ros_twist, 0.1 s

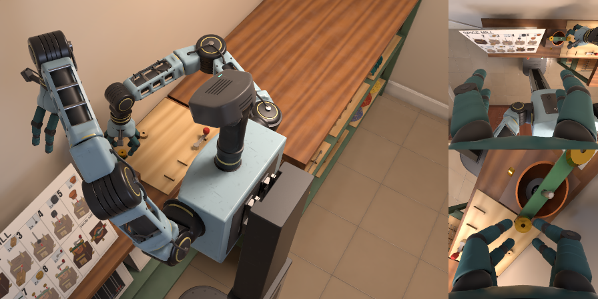R 457 -87 167, 0 0 -100, 81 59 0, 32, tips 19 -24 131, 19 24 131, -19 23 131, -19 -23 131. L 376 212 583, 0 0 -100, 0 -100 0, 112, tips 19 66 131, 19 -66 131, -19 -66 131, -19 66 131. Base. Camera -318 835 1572, 27 -59 -76, -85 -51 9

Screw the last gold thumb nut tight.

right_twist: {linear: {x: 0.021, y: 0.027, z: -0.003}, angular: {x: 0.00, y: 0.01, z: 2.07}}
right_gripper: {position: 0.031}
right_thumb: {thumb_x: 0.000, thumb_y: 0.000, thumb_z: 0.000}
right_index: {index_x: 0.000, index_y: 0.000, index_z: 0.000}
right_middle: {middle_x: 0.000, middle_y: 0.000, middle_z: 0.000}
right_ring: {ring_x: 0.000, ring_y: 0.000, ring_z: 0.000}
left_twist: {linear: {x: 0.000, y: 0.000, z: 0.000}, angular: {x: 0.00, y: 0.00, z: 0.00}}
left_gripper: {position: 0.112}
left_thumb: {thumb_x: 0.000, thumb_y: 0.000, thumb_z: 0.000}
left_index: {index_x: 0.000, index_y: 0.000, index_z: 0.000}
left_middle: {middle_x: 0.000, middle_y: 0.000, middle_z: 0.000}
left_ring: {ring_x: 0.000, ring_y: 0.000, ring_z: 0.000}
cmd_vel: {linear: {x: 0.000, y: 0.000}, angular: {z: 0.00}}
